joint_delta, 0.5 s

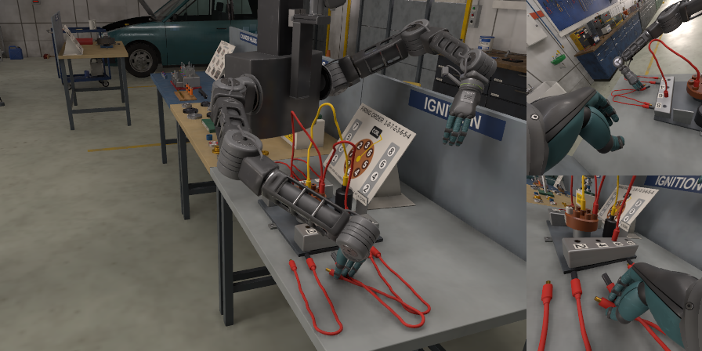R joints 76 37 -96 52 -52 90 89, 541 -274 823, -29 -7 -96, -28 96 2, 11, tips 15 33 124, 21 61 125, 4 58 125, -12 64 121. L joints 130 36 -130 85 -29 55 141, 572 131 1110, -12 -5 -99, -41 91 1, 28, tips 15 -25 124, 21 -69 125, 4 -68 125, -13 -68 122. Torso joints 305. Base. Camera 1126 -1073 1500, -68 62 -39, 66 75 2

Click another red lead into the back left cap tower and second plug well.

R494494494466492515482493t500509500i500499500m500502501r499506502 L501500500502500499501500t500500500i500500500m500499500r500500500 B500500500
